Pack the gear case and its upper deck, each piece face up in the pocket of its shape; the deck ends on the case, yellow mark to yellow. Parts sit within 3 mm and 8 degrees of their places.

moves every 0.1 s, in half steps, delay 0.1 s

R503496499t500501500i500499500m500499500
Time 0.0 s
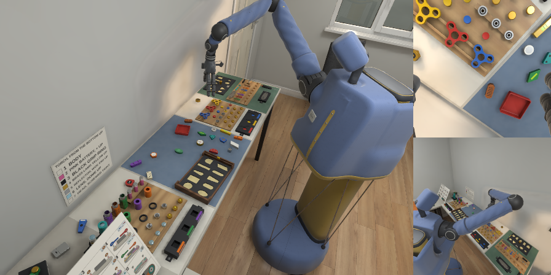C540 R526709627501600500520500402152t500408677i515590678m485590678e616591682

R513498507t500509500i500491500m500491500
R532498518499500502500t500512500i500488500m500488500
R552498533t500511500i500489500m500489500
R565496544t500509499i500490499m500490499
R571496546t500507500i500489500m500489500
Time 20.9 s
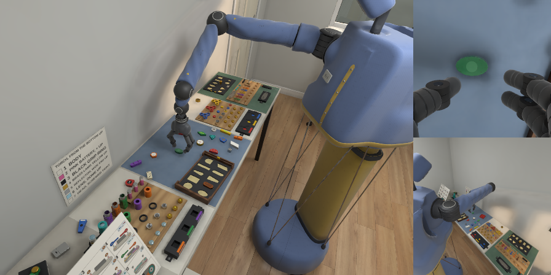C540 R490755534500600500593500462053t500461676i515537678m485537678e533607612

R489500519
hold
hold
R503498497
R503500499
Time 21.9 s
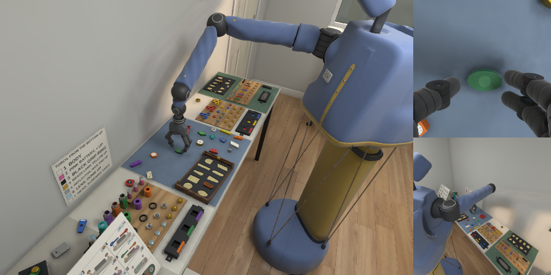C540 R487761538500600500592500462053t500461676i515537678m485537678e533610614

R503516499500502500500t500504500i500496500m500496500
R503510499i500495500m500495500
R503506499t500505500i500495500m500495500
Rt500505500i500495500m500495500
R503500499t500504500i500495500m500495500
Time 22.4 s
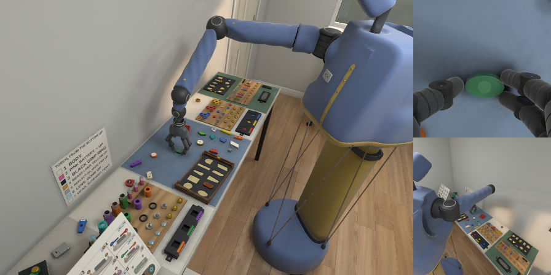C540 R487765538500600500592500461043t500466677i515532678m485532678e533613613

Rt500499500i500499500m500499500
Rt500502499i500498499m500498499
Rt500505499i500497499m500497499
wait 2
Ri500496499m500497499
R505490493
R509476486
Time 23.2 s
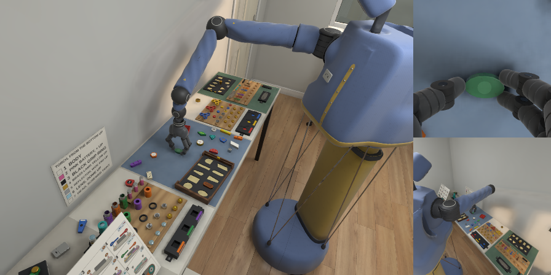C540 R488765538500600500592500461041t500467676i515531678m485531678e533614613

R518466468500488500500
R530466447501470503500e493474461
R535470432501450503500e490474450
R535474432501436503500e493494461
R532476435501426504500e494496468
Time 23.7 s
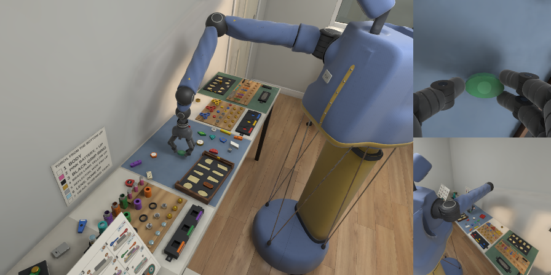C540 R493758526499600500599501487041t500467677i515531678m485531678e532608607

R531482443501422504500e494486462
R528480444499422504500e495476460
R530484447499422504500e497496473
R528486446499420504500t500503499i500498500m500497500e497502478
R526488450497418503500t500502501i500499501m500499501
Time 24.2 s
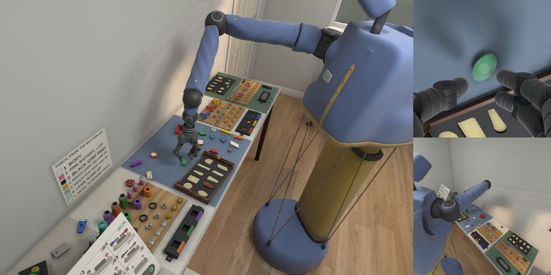C540 R501754510496600497582505556034t500471676i515527677m485528677e531604598

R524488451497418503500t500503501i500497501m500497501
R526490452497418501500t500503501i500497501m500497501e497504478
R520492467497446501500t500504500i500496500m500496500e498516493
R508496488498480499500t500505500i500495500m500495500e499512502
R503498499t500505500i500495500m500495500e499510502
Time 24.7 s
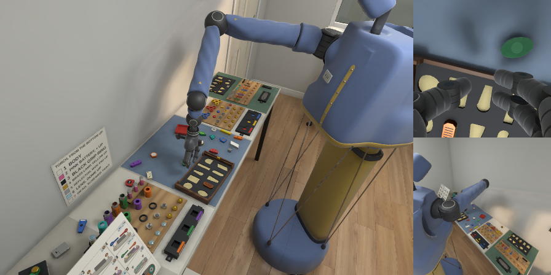C540 R506752499497600492534508594026t500476676i515524678m485524678e530602592

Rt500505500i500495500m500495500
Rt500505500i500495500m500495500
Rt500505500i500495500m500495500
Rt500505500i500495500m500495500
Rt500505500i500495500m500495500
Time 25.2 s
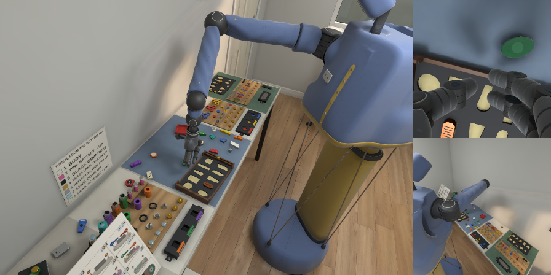C540 R506752499498600492533508594011t500483676i515516678m485517678e530603592

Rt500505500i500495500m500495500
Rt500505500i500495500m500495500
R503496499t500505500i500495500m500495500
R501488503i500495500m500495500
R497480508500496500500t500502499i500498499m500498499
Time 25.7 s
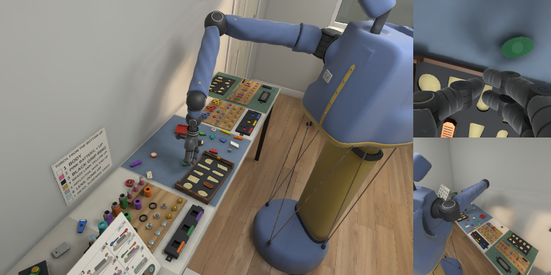C540 R506752500498600492534508594000t500490676i515509678m485510678e530603592

R490488522504486499500t500505498i500496498m500496498
R481504540509472499500e500502500
R477518547511466500500t500498500i500503500m500503500e499510497
R475522546511466500500t500483502i500517502m500516502e498522499
R480522538508474501500t500476501i500527501m500527501e499536510
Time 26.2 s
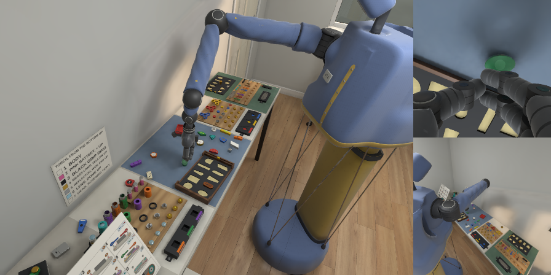C540 R501753509500600498514502599000t500492676i515508677m485509677e530601594

R488518528504486501500t500472501i500526501m500526501e500536519
R495508515
hold
hold
hold
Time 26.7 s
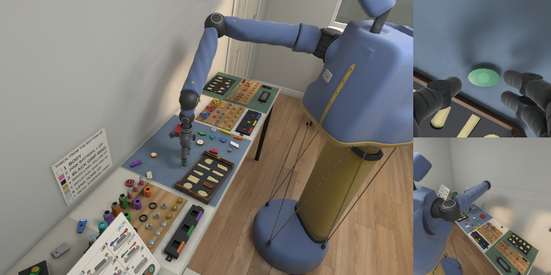C540 R498756514499600500504500600052t500462677i515536679m485536679e530606597

R501510498
R501524498
R503528499500502500500
R503522499
R503518497
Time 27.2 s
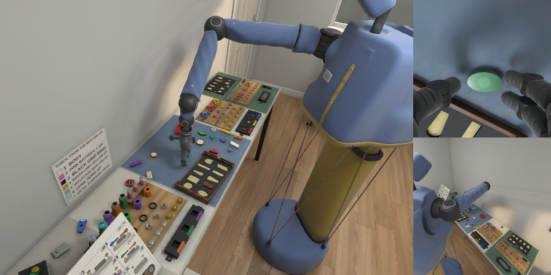C540 R498761514500600500505500600053t500461677i515537679m485537679e530609596

R503516497500500500500t500505500i500495500m500495500
R503512499t500506500i500494500m500494500
R503506499
R503502499t500506500i500494500m500494500
Rt500502499i500498499m500498499
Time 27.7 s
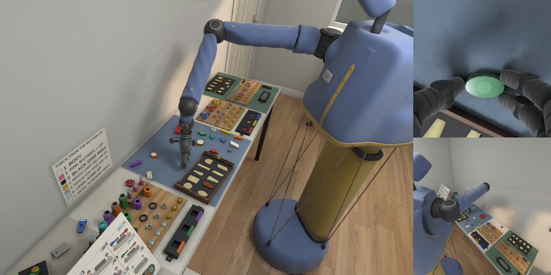C540 R498765514500600500505500600042t500467677i515531679m485532679e530612595

Rt500504499i500496499m500496499
Rt500506498i500496498m500496498
Ri500496499m500496499
Rm500496499
R503494497
R505482493
R508468484500498500500
R519458464498488499500
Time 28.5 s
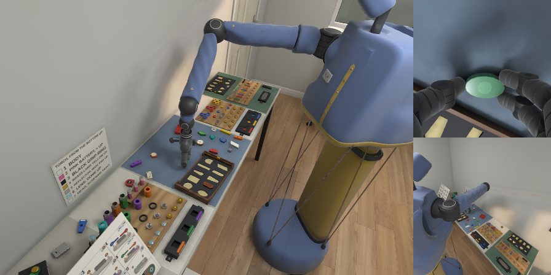C540 R499763513500600500505500600041t500468677i515531678m485531678e530612595

R531458443498476499500
R538466429496460501500
R540476423494448500500e498476451
R540482425492442497500
R538486429493440495500
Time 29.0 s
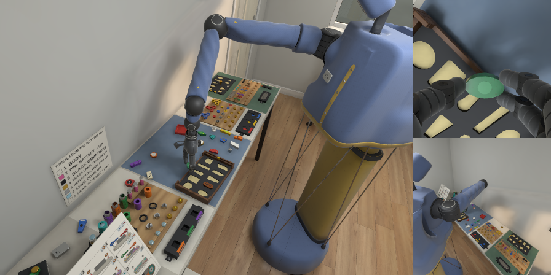C540 R508755494501600495466505594041t500468677i515531678m485531678e529604583

R534486429493438495500
R536488428493438495500
R540492425493440495500
R540496425494444494500
R538500422498456495500
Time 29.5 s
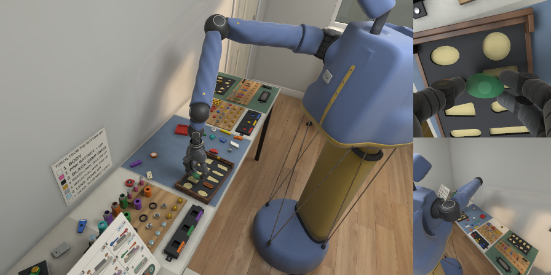C540 R517753475510599492422513561041t500468677i515531678m485531678e530600566

R537502426499468497500
R529502442498482499500
R520502462
R511500481
hold
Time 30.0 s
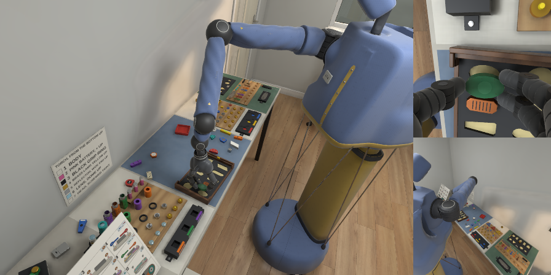C540 R523754462512599493414514548041t500468677i515531678m485531678e532601553

R503498499
hold
hold
hold
R503508499
R504518499500504500500
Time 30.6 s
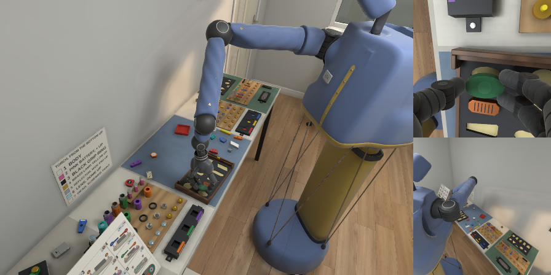C540 R523754461512599493414514548041t500468677i515531678m485531678e532601553

R504522499
R503516499
R503512497
R503508497
R503506499
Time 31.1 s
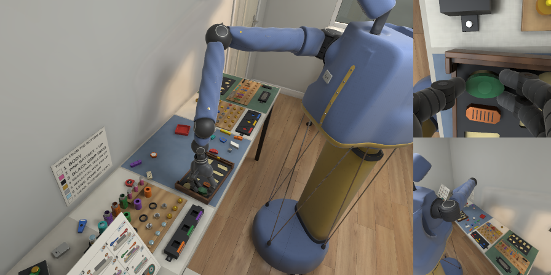C540 R524760461513599492415515550041t500468677i515531678m485531678e532606552

R503506499t500504499i500497499m500497500
R503502499t500501500i500499500m500499500
Rt500499500i500501500m500501500
Rt500498500i500502500m500502500
Rt500497500i500504500m500504500
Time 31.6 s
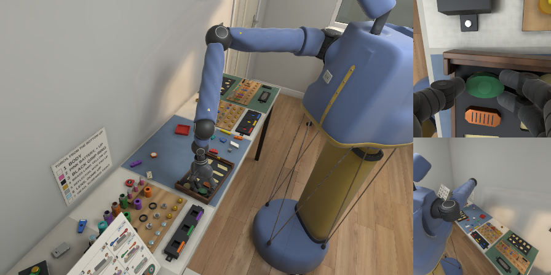C540 R524761461512599492415515550044t500466677i515532678m485532678e531607552

Rt500496500i500505500m500504500
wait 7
Rm500501500
hold
hold
R502480501
